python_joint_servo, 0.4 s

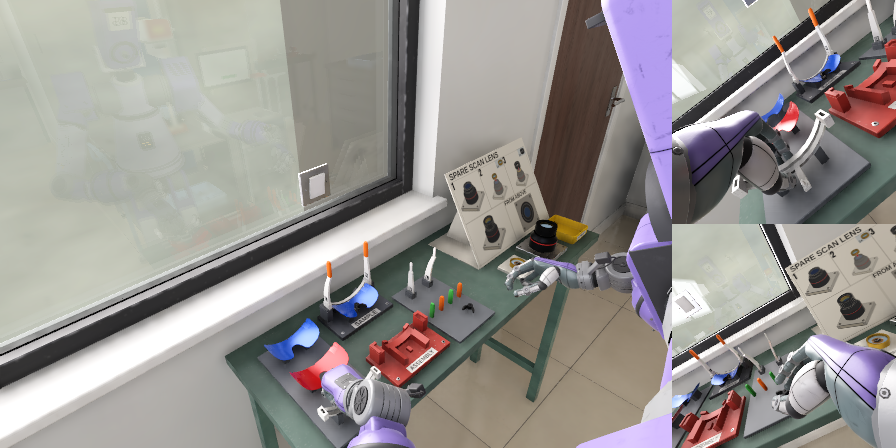R joints -20 27 45 103 100 -49 6, 326 -435 106, 52 71 -47, 81 -59 0, 16, tips 15 31 124, 23 62 125, 6 63 125, -10 41 66. L joints 42 24 -53 103 6 -61 42, 491 14 33, 19 -7 -98, -93 31 -21, 14, tips 15 -30 125, 24 -60 126, 6 -57 126, -10 -40 66. Torso joints 509. Base. Camera 137 398 759, 57 -64 -51, -77 -64 -6
right.servo_j([-0.342, 0.475, 0.782, 1.797, 1.740, -0.857, 0.103])
right.gripper.move(0.016)
right.move_thumb(0.015, 0.031, 0.124)
right.move_index(0.023, 0.062, 0.125)
right.move_middle(0.006, 0.063, 0.125)
right.move_ring(-0.010, 0.041, 0.066)
left.servo_j([0.727, 0.421, -0.921, 1.804, 0.109, -1.062, 0.725])
left.gripper.move(0.014)
left.move_thumb(0.015, -0.030, 0.125)
left.move_index(0.024, -0.060, 0.126)
left.move_middle(0.006, -0.057, 0.126)
left.move_ring(-0.010, -0.040, 0.066)
torso.move(0.509)
base.move(0.000, 0.000, 0.000)

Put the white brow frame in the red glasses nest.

right.servo_j([-0.343, 0.476, 0.782, 1.798, 1.739, -0.857, 0.105])
right.move_index(0.023, 0.063, 0.125)
left.servo_j([0.734, 0.424, -0.916, 1.823, 0.119, -1.083, 0.721])
left.gripper.move(0.000)
left.move_thumb(0.016, -0.049, 0.120)
left.move_index(0.022, -0.051, 0.123)
left.move_middle(0.006, -0.052, 0.123)
left.move_ring(-0.010, -0.040, 0.062)
